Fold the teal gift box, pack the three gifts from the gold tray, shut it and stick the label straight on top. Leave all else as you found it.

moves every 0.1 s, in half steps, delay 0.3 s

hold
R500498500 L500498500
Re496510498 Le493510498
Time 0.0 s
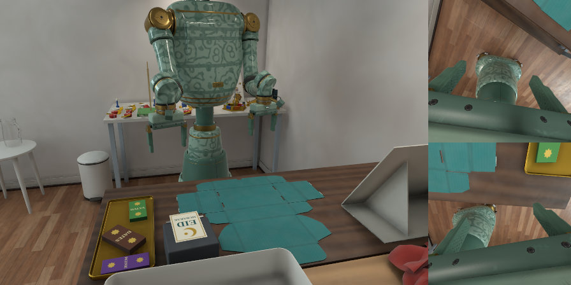C519 R460589484501600501413501450110e454550554 L552595545500600501413500450110e547552615

Re494518495 Le492516496
hold
L500500500
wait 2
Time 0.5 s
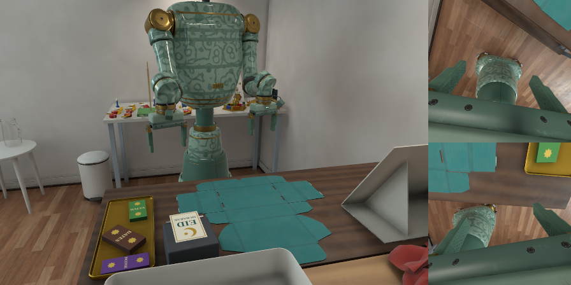C519 R460590484501600501413501450110e453552553 L552595545500600501413500450110e546554614

hold
hold
Le516504501
Le533502500
Le531500502
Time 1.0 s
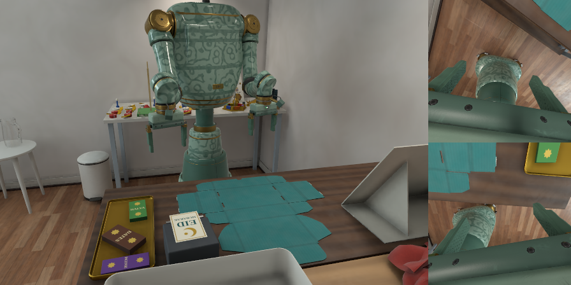C519 R460589484501600501413501450110e454552553 L552595545500600501413500450110e547554614

hold
hold
R498500501
B502501495
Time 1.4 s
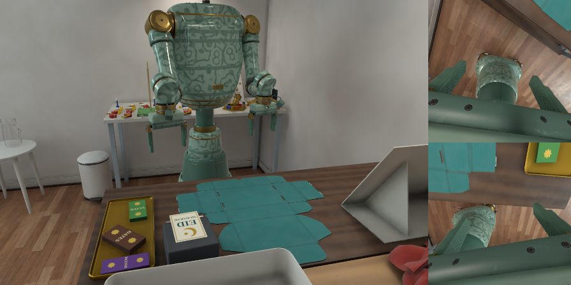C519 R460589484501600501413501450110e453552553 L552595545500600501413500450110e552554615

B508503485
B514505473
B519506463
B523507455
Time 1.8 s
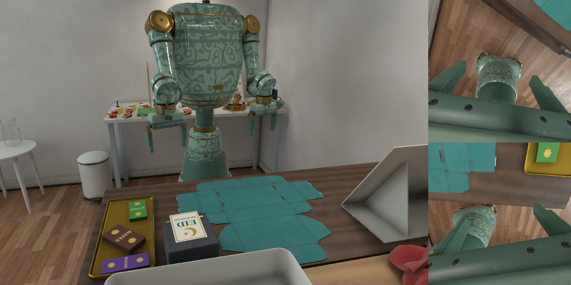C519 R458589484501600501413501451110e453552553 L551594544500600501413500451110e553554612

B525508450
B526509448
B525509450
B522508456
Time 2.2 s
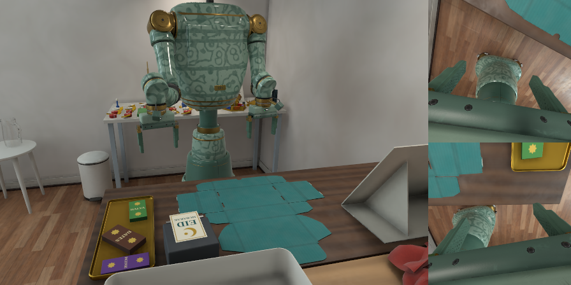C519 R449589482501600501408501462110e451552551 L548595530500600501408500462110e558554597

B518506465
B513504475
B507502487
hold
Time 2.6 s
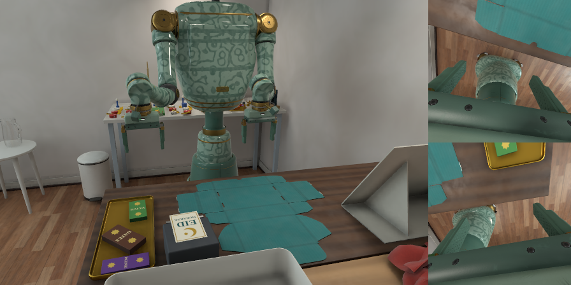C519 R438590481501600501403501475110e450552549 L543595515500600501403500475110e561554581

hold
hold
hold
hold
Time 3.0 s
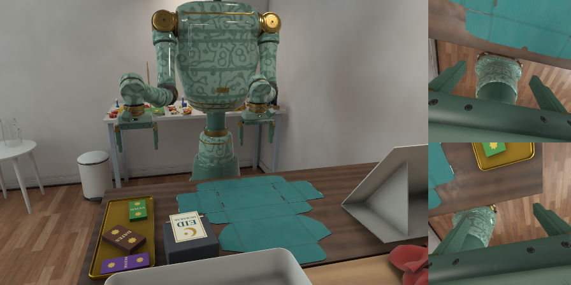C519 R435589481501600501402501478110e449552549 L541595511500600501402500478110e562554578

R500498500
R503496498498496501500
R509492488496490505500
R514486482494484509500
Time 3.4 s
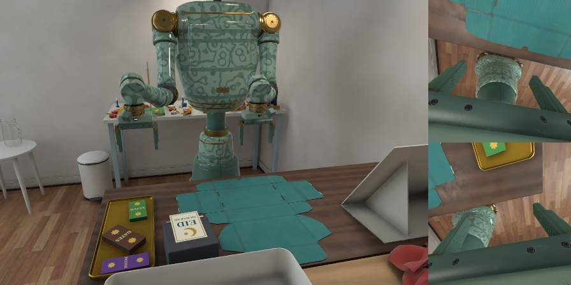C519 R435589481501600501402501478110e449552549 L541595511500600501402500478110e562554578

R519478476490480513500
R528472467486474515500e509496496
R536466461486468518500e510496493
R544456455481462522500e516494491
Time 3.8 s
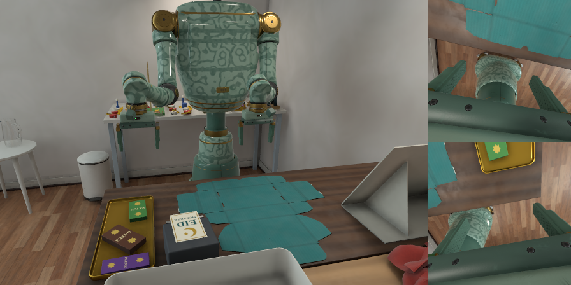C519 R437587478496600497405496470110e451552548 L541595511500600501402500478110e562554578

R553446448478458524500e520494493
R567436442475454526500e523490490
R581426442470448530500e524490492
R596412441465444534500e527490492
